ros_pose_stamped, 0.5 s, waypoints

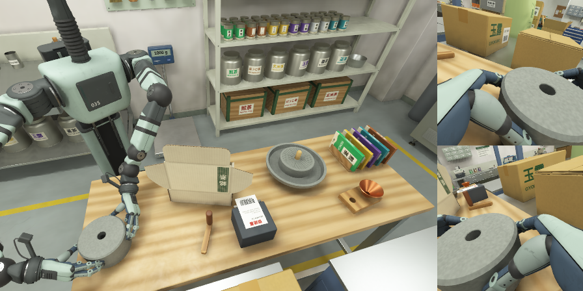R 551 -325 55, -15 86 -48, 99 16 -2, 81, tips 7 -15 101, 17 94 102, 4 92 105, -9 34 55. L 537 -230 52, 16 -85 -50, -98 -19 1, 81, tips 7 19 99, 19 -94 102, 4 -92 105, -8 -34 55. Base. Camera 1010 -249 747, -50 53 -68, 73 69 0
right_pose: {position: {x: 0.5511, y: -0.3250, z: 0.0554}, orientation: {x: -0.563, y: -0.651, z: -0.322, w: 0.394}}
right_gripper: {position: 0.0806}
right_thumb: {thumb_x: 0.0069, thumb_y: -0.0148, thumb_z: 0.1009}
right_index: {index_x: 0.0169, index_y: 0.0937, index_z: 0.1023}
right_middle: {middle_x: 0.0041, middle_y: 0.0918, middle_z: 0.1052}
right_ring: {ring_x: -0.0085, ring_y: 0.0338, ring_z: 0.0553}
left_pose: {position: {x: 0.5373, y: -0.2299, z: 0.0524}, orientation: {x: 0.669, y: -0.548, z: 0.385, w: 0.323}}
left_gripper: {position: 0.0806}
left_thumb: {thumb_x: 0.0068, thumb_y: 0.0189, thumb_z: 0.0991}
left_index: {index_x: 0.0189, index_y: -0.0941, index_z: 0.1022}
left_middle: {middle_x: 0.0043, middle_y: -0.0918, middle_z: 0.1050}
left_ring: {ring_x: -0.0084, ring_y: -0.0336, ring_z: 0.0555}
base: {forward: 0.0000, left: 0.0000, turn_left: 0.000}

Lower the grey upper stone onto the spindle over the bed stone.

right_pose: {position: {x: 0.5467, y: -0.3074, z: 0.1053}, orientation: {x: -0.545, y: -0.661, z: -0.324, w: 0.401}}
right_gripper: {position: 0.0801}
right_thumb: {thumb_x: 0.0262, thumb_y: 0.0075, thumb_z: 0.1067}
right_index: {index_x: 0.0234, index_y: 0.0704, index_z: 0.1083}
right_middle: {middle_x: 0.0073, middle_y: 0.0828, middle_z: 0.1064}
right_ring: {ring_x: -0.0086, ring_y: 0.0336, ring_z: 0.0552}
left_pose: {position: {x: 0.5332, y: -0.2460, z: 0.1060}, orientation: {x: 0.661, y: -0.548, z: 0.392, w: 0.331}}
left_thumb: {thumb_x: 0.0285, thumb_y: -0.0188, thumb_z: 0.1061}
left_index: {index_x: 0.0223, index_y: -0.0690, index_z: 0.1085}
left_middle: {middle_x: 0.0074, middle_y: -0.0828, middle_z: 0.1061}
left_ring: {ring_x: -0.0084, ring_y: -0.0340, ring_z: 0.0551}
base: {forward: 0.0001, left: 0.0000, turn_left: 0.000}
